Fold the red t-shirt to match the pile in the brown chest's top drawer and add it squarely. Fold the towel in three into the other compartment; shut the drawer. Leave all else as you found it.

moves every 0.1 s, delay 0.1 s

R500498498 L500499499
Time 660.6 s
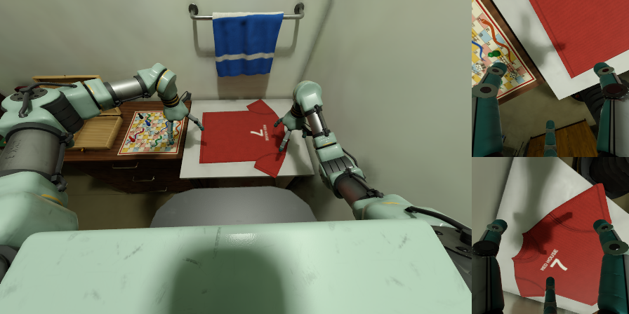C560 R558649359500600500400500496142t500418647i571541647m429541647e578612295 L439637361500600500600500504142t500582647i571459647m429459647e396562307 E498560

E509498
E533493
E567487
E602480
L500498498 E627476
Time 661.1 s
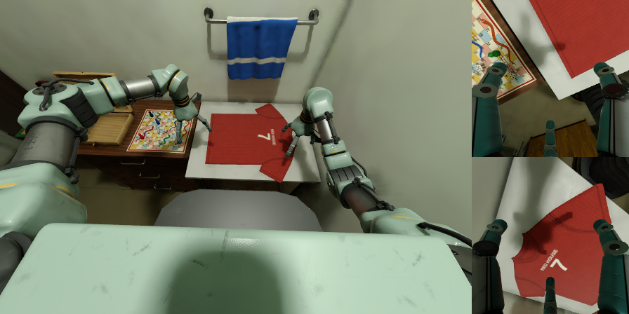C559 R578650347500600500401500512142t500418647i571541647m429541647e587613281 L460638368500600500599500488142t500582647i571459647m429459647e409563322 E507558

E637473
E631475
E609479
E575485
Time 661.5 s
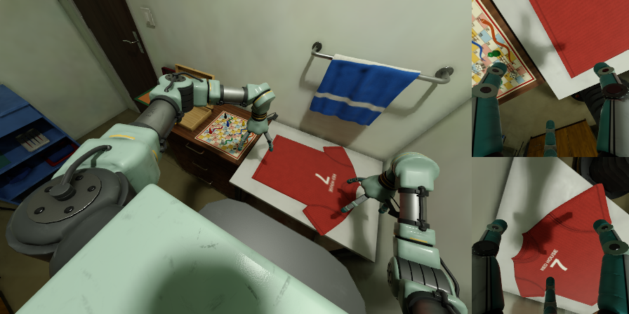C552 R628652286500600500422500562142t500418647i571541647m429541647e601615225 L539640365500600500578500438142t500582647i571459647m429459647e471565353 E539552

hold
hold
hold
hold
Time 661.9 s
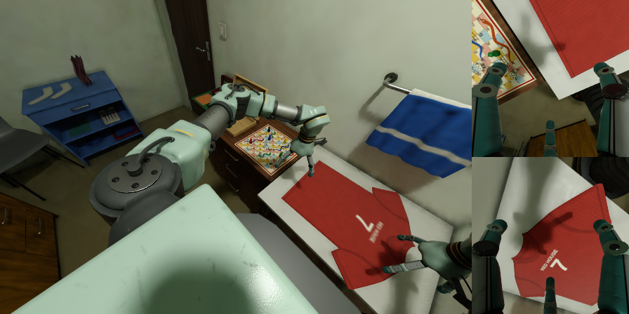C550 R637653260500600500435500576142t500418647i571541647m429541647e599616205 L565641354500600500565500424142t500582647i571459647m429459647e496566355 E550550

hold
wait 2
B499503500
B497509500
B493518500
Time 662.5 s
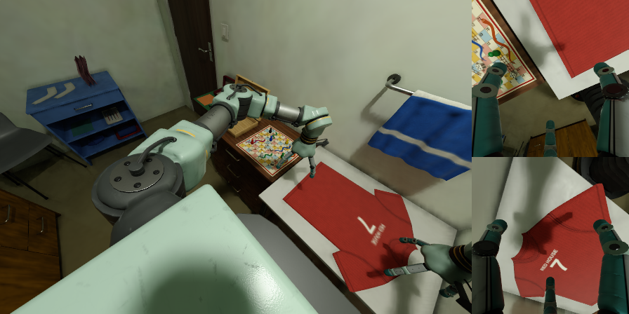C550 R637653259499600500436500577142t500418647i571541647m429541647e597616205 L565641354500600500564500424142t500582647i571459647m429459647e495566356 E550550

B489528500
B486538499
B483546499
B480552499
